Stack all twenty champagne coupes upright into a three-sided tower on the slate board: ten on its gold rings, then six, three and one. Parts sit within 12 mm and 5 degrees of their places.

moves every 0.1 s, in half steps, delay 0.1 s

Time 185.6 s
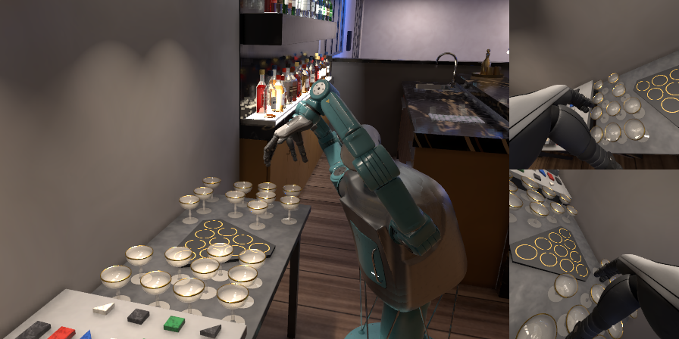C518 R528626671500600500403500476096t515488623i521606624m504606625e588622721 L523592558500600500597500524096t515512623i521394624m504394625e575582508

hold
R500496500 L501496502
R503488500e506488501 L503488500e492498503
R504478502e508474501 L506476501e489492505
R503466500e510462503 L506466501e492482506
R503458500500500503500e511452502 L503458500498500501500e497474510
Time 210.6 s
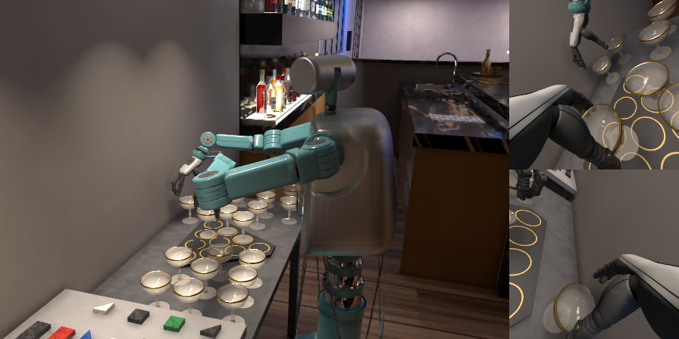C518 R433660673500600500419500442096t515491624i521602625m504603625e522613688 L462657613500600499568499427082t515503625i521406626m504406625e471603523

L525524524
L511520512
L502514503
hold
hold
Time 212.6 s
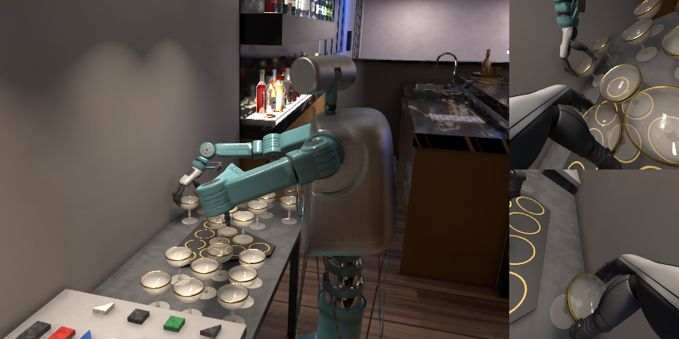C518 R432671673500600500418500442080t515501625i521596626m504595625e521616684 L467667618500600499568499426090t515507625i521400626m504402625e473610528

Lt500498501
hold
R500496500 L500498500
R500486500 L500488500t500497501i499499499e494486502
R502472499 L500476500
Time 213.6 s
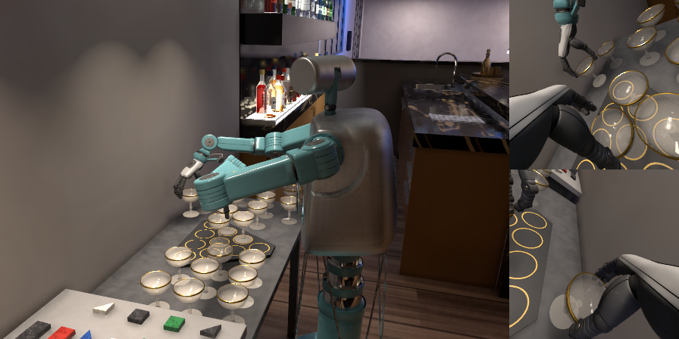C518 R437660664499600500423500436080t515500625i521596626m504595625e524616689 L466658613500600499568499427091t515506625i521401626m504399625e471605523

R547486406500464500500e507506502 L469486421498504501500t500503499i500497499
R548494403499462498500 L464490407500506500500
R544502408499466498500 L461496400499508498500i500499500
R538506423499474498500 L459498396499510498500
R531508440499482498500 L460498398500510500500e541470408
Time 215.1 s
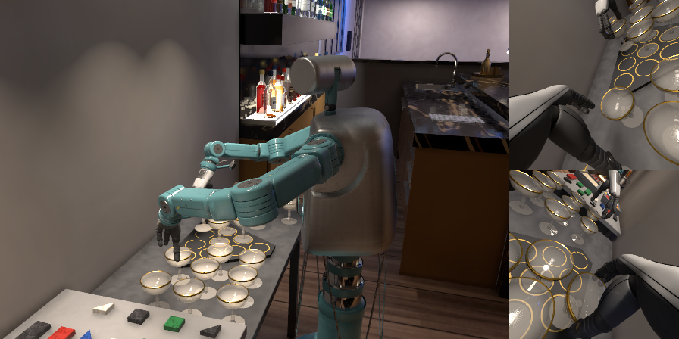C518 R451661635500600500449500414080t515500625i521596626m504595625e525621686 L435657534500600499549499413096t515509624i521397625m504397625e500591471

L470510425
L477512442
L486512463
L493512480
L497508492
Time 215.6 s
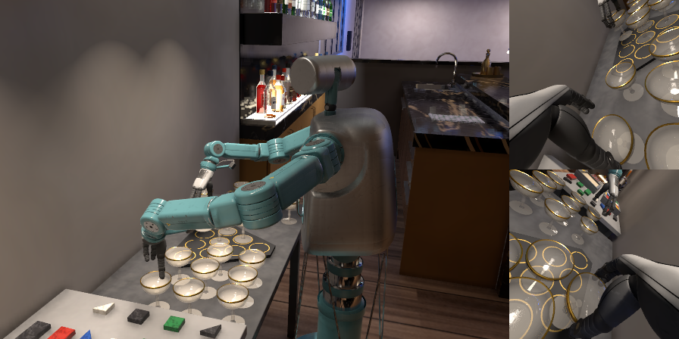C518 R451661635500600500449500414080t515500625i521596626m504595625e525621686 L429660520500600499547500412096t515509624i521397625m504397625e500592470

hold
hold
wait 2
R502510499 L498514501e495496504
R503522500t499512500i499492501m501495500 L498528501500502500500
R503526500 L498536501
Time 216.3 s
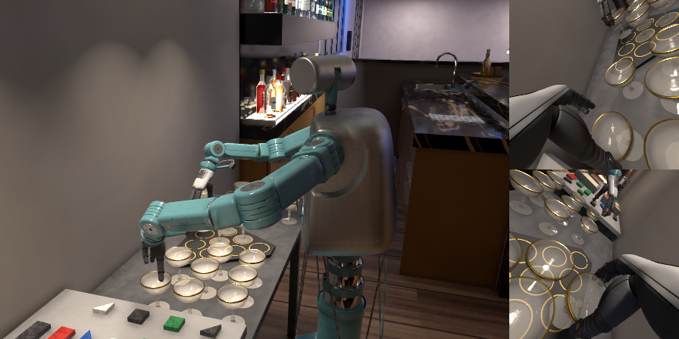C518 R451663635500600500449500414080t515500625i521596626m504595625e526622686 L429663520500600499547499412096t515509624i521397625m504397625e499592471

R503522500 L500538500t501495500i500501500m500503500
R502514499 L500532500t501493501i500507500m500508500
R502510499t501509501i499494501m500496500 L500522500t500494500i500510500m500505500
R500506500t500503500i500498500m500499500 L501514502t500495500i500504500m500505500
R500504500t500499500i500501500m500501500 L500508500t500498500i500499500m500501500
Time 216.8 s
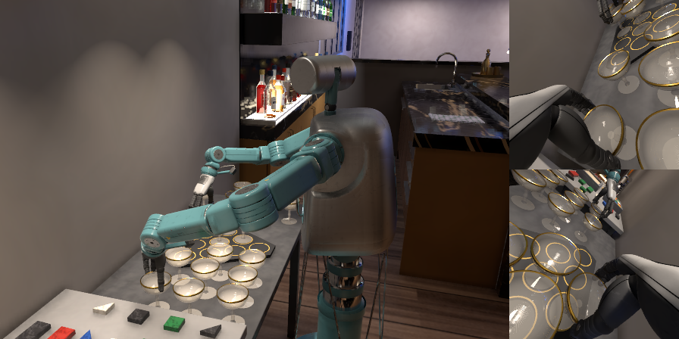C518 R452668635500600500449500414080t515500624i521596626m504595625e527624685 L429670520500600499546499411084t515503624i521405625m504403625e498595473

R500502500t500499500i500501500m500502500 Lt500493501i500502501m500502500
Rt500499500i500502500m500502500 Lt500488502i500507501m500503500
Rt500498500i500502500m500503500 Lt500487501i500509501m500504500
Rt500494500i500505500m500505500 Lt500487501i500510501m500506500
Rt500493500i500505500m500505500 Lt501487501
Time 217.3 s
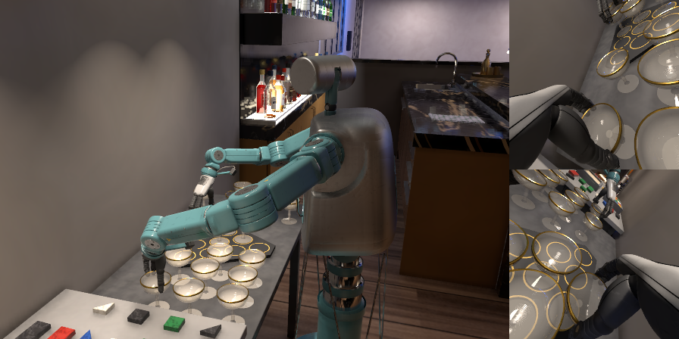C518 R452668635500600500449500414089t514495624i521600625m504599625e527624685 L429671520500600499546499411080t515500625i521404626m504405625e498595473

Ri500502500m500504500
Rt501499500
R500494500 L500496500
R500484500 L500484500
R500468500 L500472503
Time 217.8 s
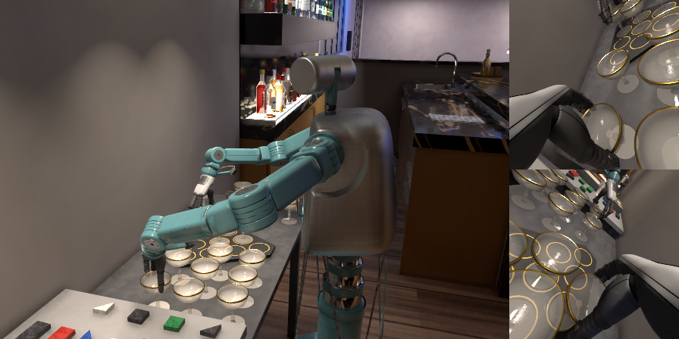C518 R452666635500600500449500414096t515491624i521602625m504603625e527623685 L429670520500600499546499411080t515500625i521405626m504405625e498594472

R500454503 L496462508
R498448511500502500500 L486460525
R497452527500504500500 L475464543500498500500
R496462545500510500500 L463472564
R493472562500518500500 L455478580500496500500
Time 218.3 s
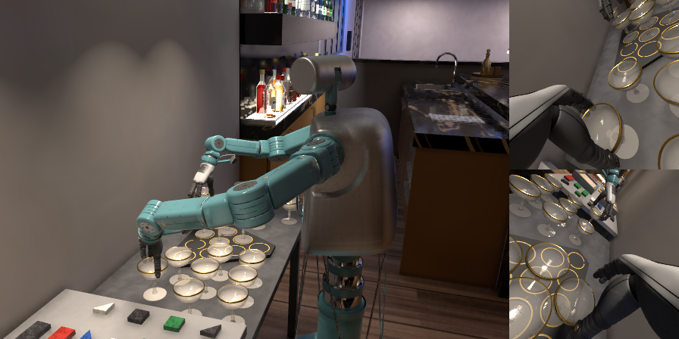C518 R451654641499600500446500416096t515491624i521602625m504603625e526619690 L424661529500600499547499412080t516500625i521405626m504405625e494593476

R492484570499526498500 L453484591500492500500e444498556
R491492579500532500500 L455488598500490500500e445496563
R490498582500534500500 L462492600500490500500e448498565
R492502583500536500500 L470496604501492502500e454500566
R492508583500536500500 L480498604501492502500e461498566
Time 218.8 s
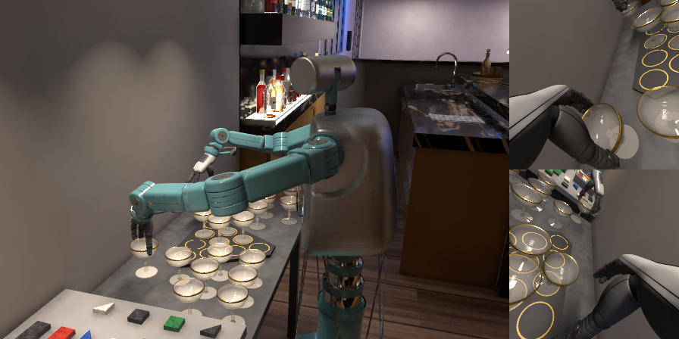C518 R449652661500600500424500435096t515491624i521602625m504603625e533617698 L413659555500600499553499415080t516500625i521405626m504405625e480593493

R492510583500536500500 L492496605498490501500
R492510583500536500500 L511498606498490501500
R493514585500538500500 L526500603501490502500
R492514583501536502500 L538498599503490500500
R492512578503532500500 L551498594500490500500e484486542
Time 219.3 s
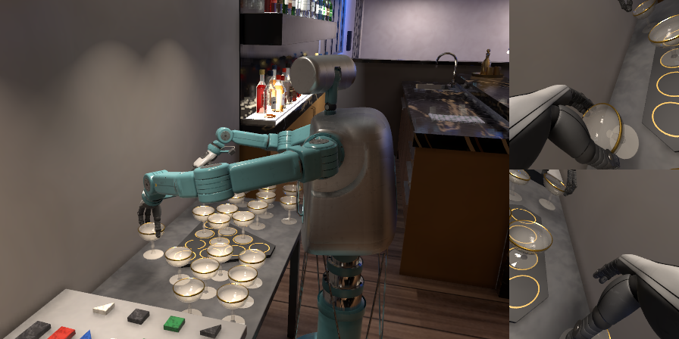C518 R446656684500600500407500463096t515491624i521602625m504603625e539616702 L417658582500600499561499421080t516500625i521405626m504405625e473592508

R492514570502526499500e505492511 L564500587500490500500e485486541
R492516563500518500500 L570502582500490500500e490494537
R494516549501510502500 L573502576502492499500e491502539
R498518531501506502500 L574504570502494499500
R499516516 L567506560502494499500
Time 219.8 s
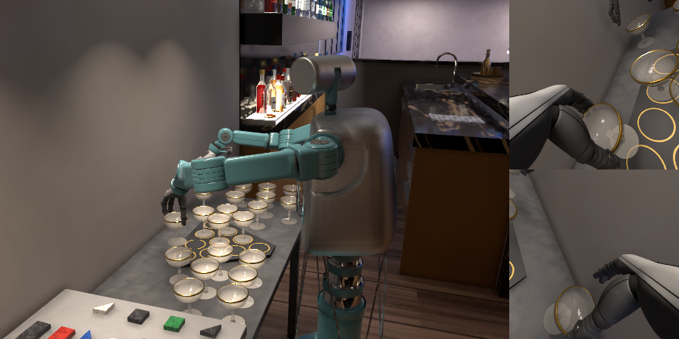C518 R445660699500600500402500478096t515491624i521602625m504603625e539616704 L435659604500600499566499425080t516500625i521405626m504405625e470591518

L555506549
L540508535500498500500
L525512521
L512510509
L504504502
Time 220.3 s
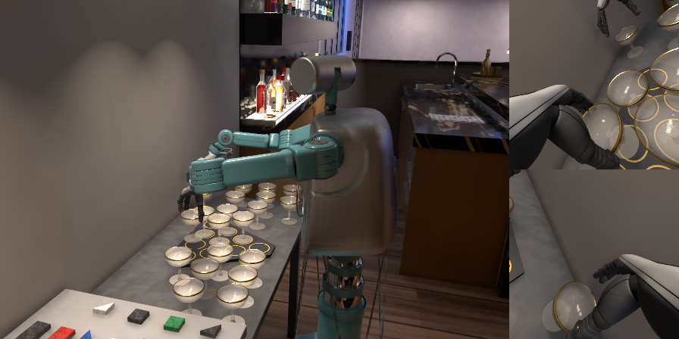C518 R445661699500600500402500478096t515491624i521602625m504603625e539616703 L444661612500600499568499427080t516500625i521405626m504405625e469594524

hold
hold
R500514500 L500510500
R500528497 L501520502t500487501i498510501m501505500
R500538497 L501524502
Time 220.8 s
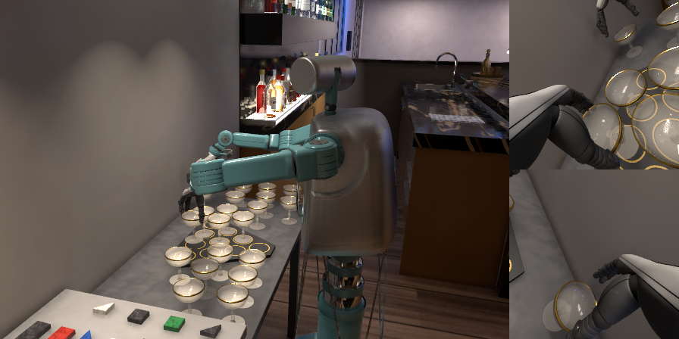C518 R445664699500600500402500479096t515491624i521602625m504603625e539617703 L445664612500600499568499427080t516500625i521405626m504405625e469595525

R499538498500498500500t500504500i500499500m500497500 L501520502
R500532500t500506500i500493500m500492500 L503514500
R500522500t500505500i500491500m500490500 L502510499t500490501i500507501m501504500
R500514500t500505500i500497500m500495500 L500506500t500497500i500502500m500501500e500496503
R500508500t500502501i500501500m500501500 L500504500t500501500i500499500m500499500
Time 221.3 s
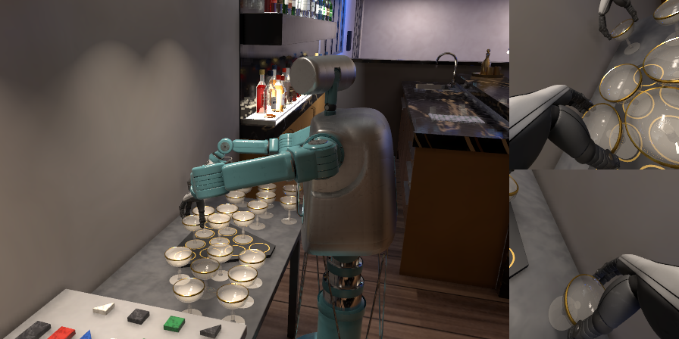C518 R445671699500600500403500478083t515496624i521595626m504594625e539619701 L445667613500600499568499427081t516501625i521404625m504405625e469597525

Rt500507501i500498500m501500500 Lt500501500i500499500m500498500
Rt500512501i500494501m500497500 Lt500501500i500498500m500498500
Rt500514501i499492501m500496500 Lt500502500i500498500m500497500
Ri499492501m500496500 Lt500505500i500496500m500494500
Rt500513501i499490501m500494500 Lt500505500i500495500
Ri500490501 Lt500504500i500498500
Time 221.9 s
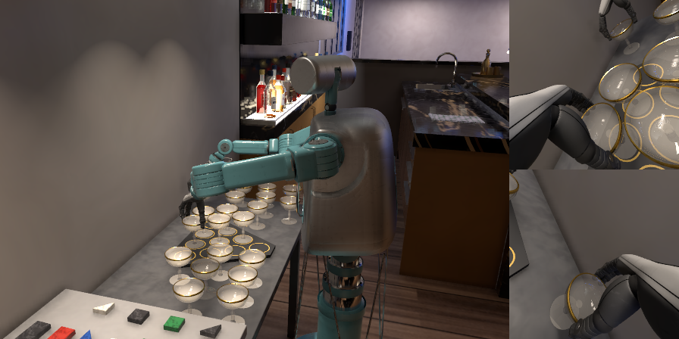C518 R445671699500600500403500478080t515500625i521596626m504595625e539620701 L445668613500600499568499427092t515506624i521399625m504399625e469597526

L500498500
R500490500 L500488500
R500480500 L500476500
R500472497 L500466500
R503468490 L498462497
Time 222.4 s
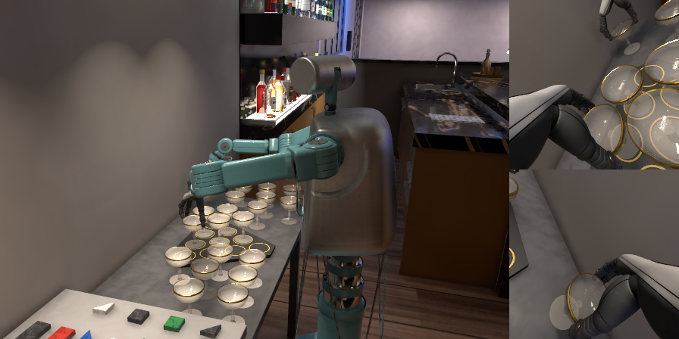C518 R445669699500600500403500478080t515500625i521595626m504595625e539619702 L445664613500600499568499427096t515509624i521398625m504398625e469595525

R508468474 L493466480
R515472457 L488474459
R522478435 L480480435500496500500
R525480419 L474486417500492500500e514482431
R531484410 L471490402500486500500e520482423
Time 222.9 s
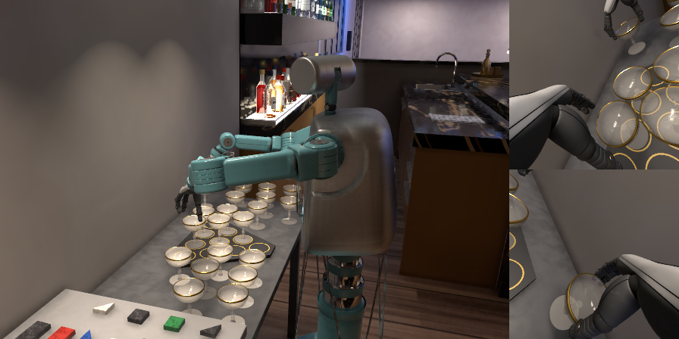C518 R448662688500600501402500478080t515500625i521595626m504595625e543619704 L442657602500600499569499428096t515509624i521398625m504398625e471590513

R531488408 L469492396500482500500e526488421
R531492410 L466496393500478500500e530492423
R526494417 L466498393499478498500
R521500430 L466500393499478498500
R517504445 L466500393500478500500
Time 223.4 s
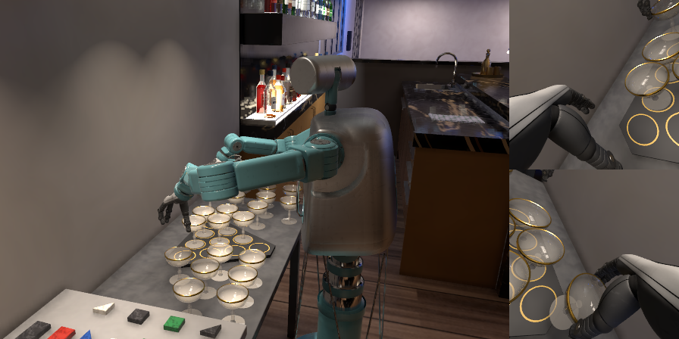C518 R456659665500600501402500478080t515500625i521595626m504595625e544623701 L433655574500600499581499441096t515509624i521398625m504398625e479588492

R512510466 L468502392500478500500
R507512482 L466502393498478501500e539492449
R502508493 L466502393498478501500
L466502393500478500500
L468506395499480498500
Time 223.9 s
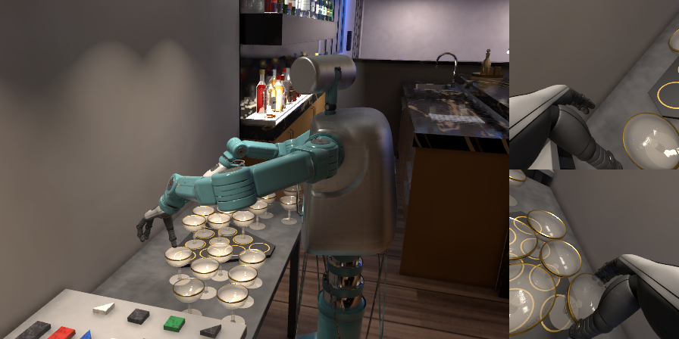C518 R458661658500600500402500478080t515500625i521595626m504595625e544625700 L424656545500600499591500459096t515509624i521398625m504398625e490587479

L469506401500484500500
Rt501513501i499491501 L474508417500488500500
L480510433
L485514456498496501500
L492512476498498501500
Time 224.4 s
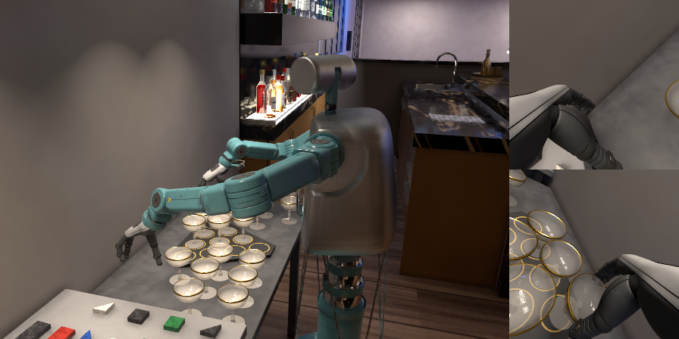C518 R458661658500600500403500478080t515500625i521595626m504595625e544625700 L417658523501600500595499469096t515509624i521398625m504398625e496588474

L497508492
hold
R500500500 L500500500
hold
R500502500
R502510499
